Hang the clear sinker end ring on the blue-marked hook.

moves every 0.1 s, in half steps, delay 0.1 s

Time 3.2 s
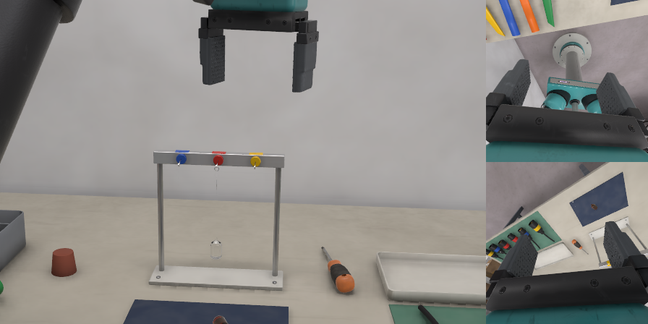C515 R502525432500600500408500540094 L405527466500600500591500459094

hold
R500504504502502501500
R497512510503508502494
R492524521508516502500
R489534535514522504494
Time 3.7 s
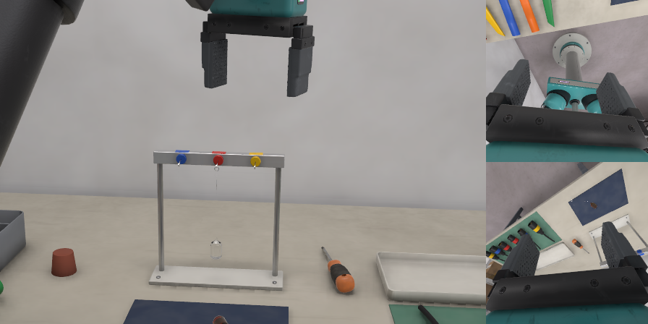C515 R501527433499600502410498544088 L405527466500600500591500459094

R485544547518530506500
R481552553522538510494
R478556561525542512500
R478556566526544515494
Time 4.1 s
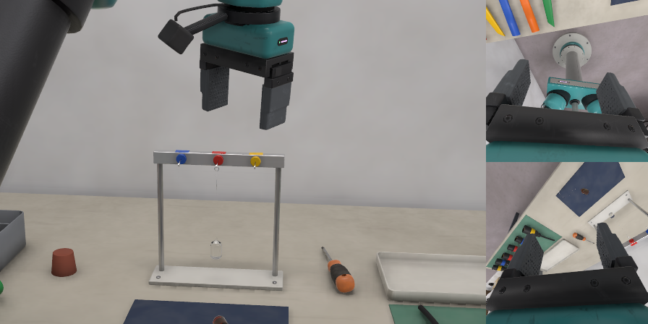C515 R498538444496598517424486564076 L405527466500600500591500459094

R476552565524546519500
R476550565525546521493
R478548566526546522500
R479546564525546524494
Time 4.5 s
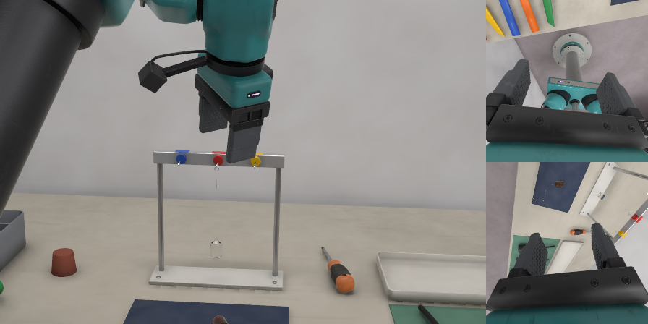C515 R493549459492593537454464581063 L405527466500600500591500459094

R479542564525544528500
R482542563524544530494
R484538563525544533500
R485536561527544534493
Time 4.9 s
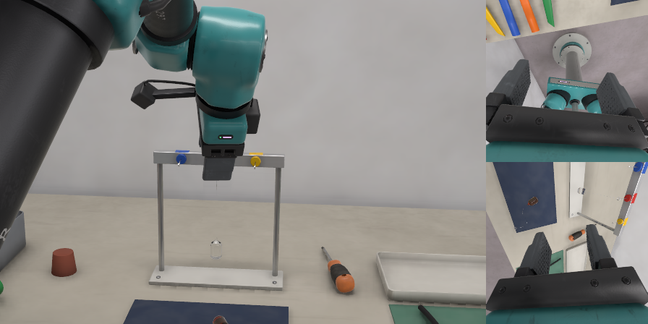C515 R488559473489582556492443582050 L405527466500600500591500459094

R486532559526542536500
R487532557525540537494
R491528555524538539500
R492526553525538540500
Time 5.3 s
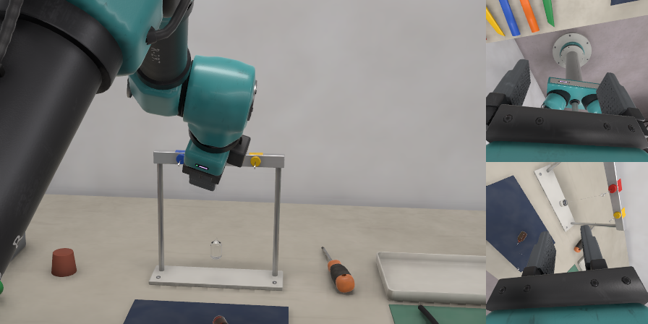C515 R486566485489567573533433566037 L405527466500600500591500459094

R493522552527536541494
R494522550526534543500
R498520547527532546493
R500518544528532547500
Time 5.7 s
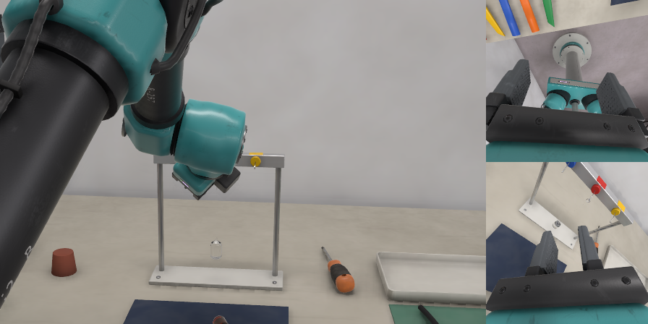C515 R484571497492548587569440540027 L405527466500600500591500459094

R502516540531530546494
R506516538531526546500
R508514535530524548500
R508510530531522546500
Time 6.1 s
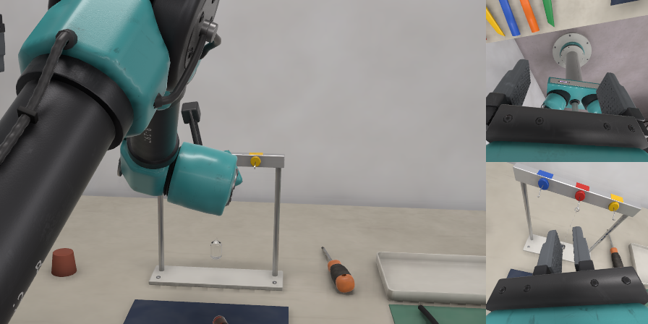C515 R485575506499525597593464511018 L405527466500600500591500459094

R507508525531518541500
R508508518528514535500
R506506513521512528500
R502504508515508518500
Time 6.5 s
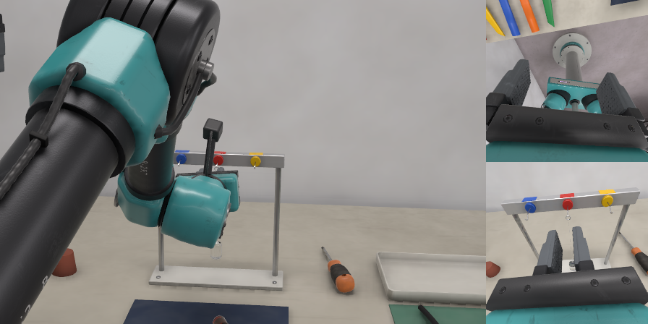C515 R487577510507505600600493493018 L405527466500600500591500459094

R500502504508502509500
hold
hold
hold
R499506506
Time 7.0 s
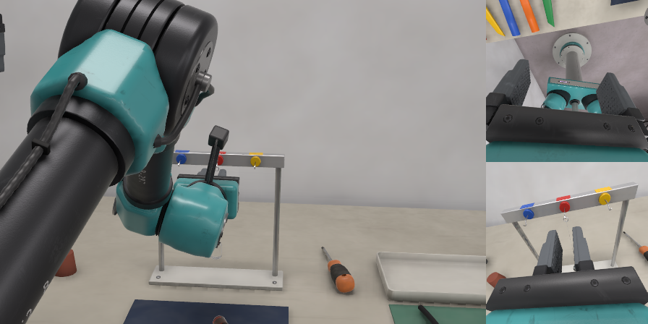C515 R487577511509500600600500491018 L405527466500600500591500459094

R500512516
R502518524
R504520530
R502520533
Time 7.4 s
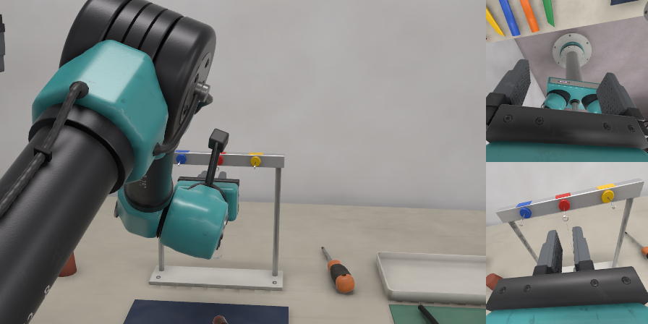C515 R487579514509500600600500491018 L405527466500600500591500459094

R503514532
R502508524
R502504517
R501504510
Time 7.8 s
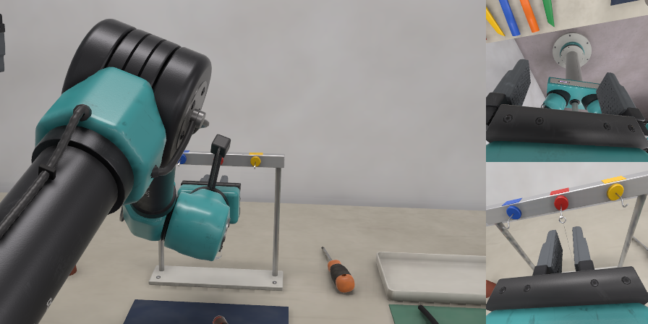C515 R488583521509500600600500491018 L405527466500600500591500459094

hold
R500500500
R499500502500502500482
hold
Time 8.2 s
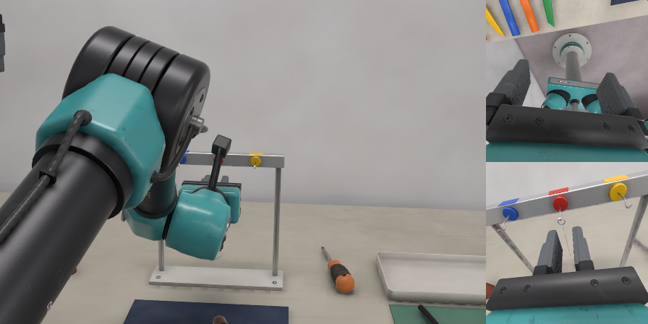C515 R488583522509500600600500491018 L405527466500600500591500459094

hold
hold
hold
hold
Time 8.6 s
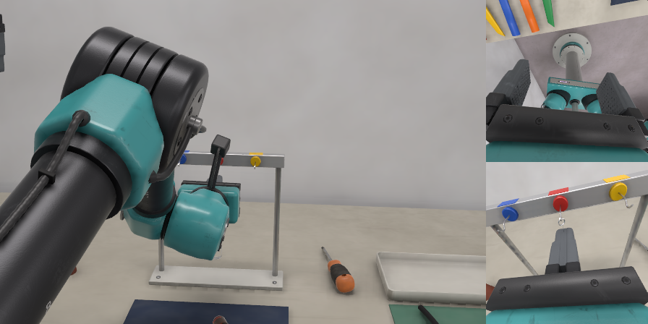C515 R488583523510500600600500490000 L405527466500600500591500459094

R500496500
R501494498
R500494496
R500494493
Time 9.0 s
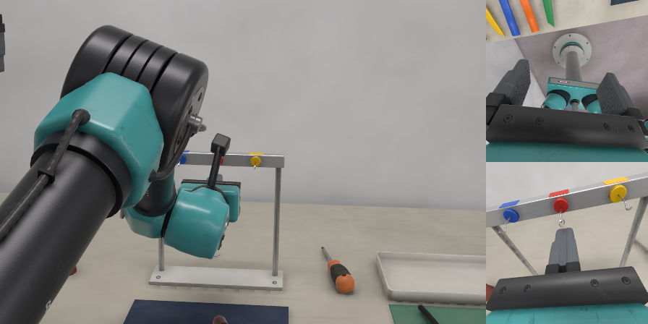C515 R488582522510500600600500490000 L405527466500600500591500459094

R499490490
R497488489
R493488489500502500500
R486488488500506500500
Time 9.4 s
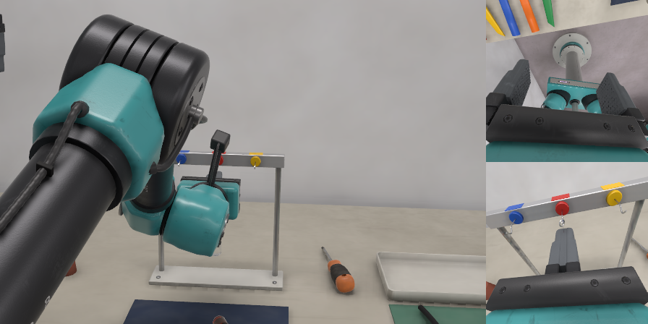C515 R488580520510500600600500490000 L405527466500600500591500459094

R477490491500510500500
R470494496500514500500
R461498500500516500500
R456498504500518500500
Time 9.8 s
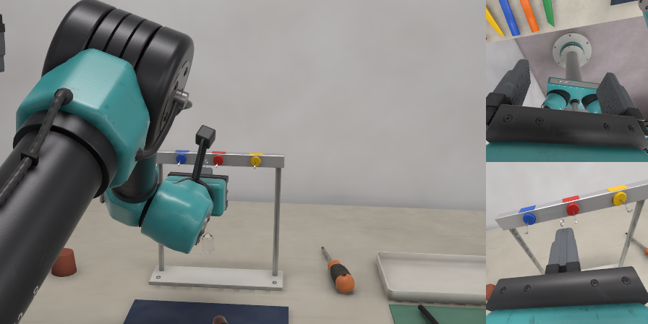C515 R483578518517500599599500483000 L405527466500600500591500459094

R458502508500518500500
R466504506500516500500
R476504505500512500500
R482502503500508500500
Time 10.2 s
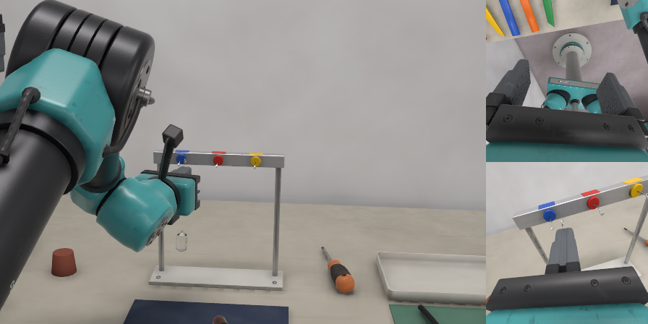C515 R474579520529500596596500471000 L405527466500600500591500459094

R492502502
hold
hold
hold
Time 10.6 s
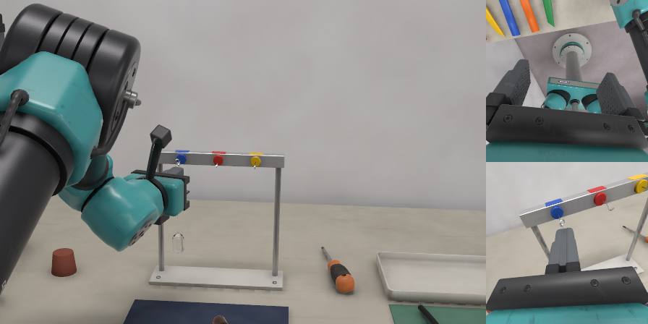C515 R472579520533500594594500467000 L405527466500600500591500459094

hold
hold
hold
hold
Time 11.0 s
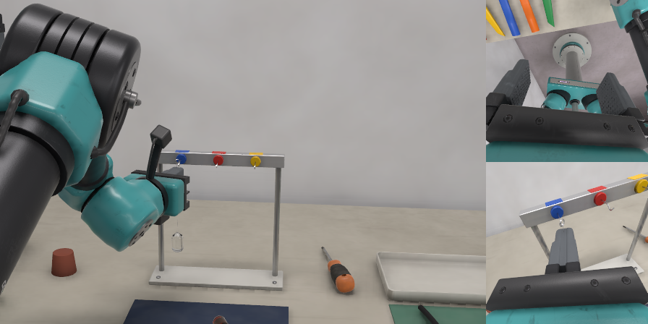C515 R472579520533500594594500467000 L405527466500600500591500459094

hold
hold
hold
hold
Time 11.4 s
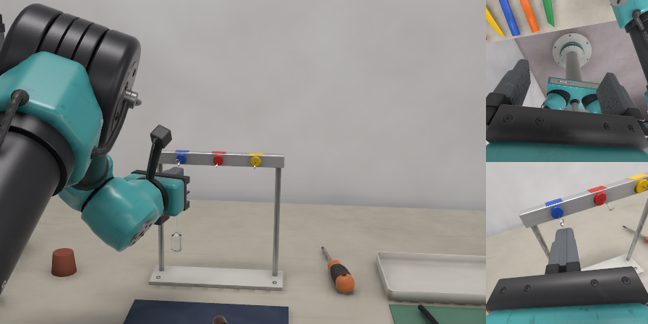C515 R472579520533500594594500467000 L405527466500600500591500459094

hold
hold
hold
hold
